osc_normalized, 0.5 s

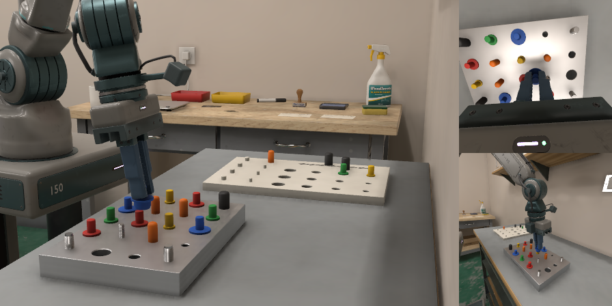R 487 -238 95, 17 2 -98, 15 -99 0, 10. Camera 941 -878 315, -44 87 -22, 89 45 0

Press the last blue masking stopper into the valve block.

[-0.032, -0.453, -0.069, 0.000, 0.000, 0.000, 0.99]
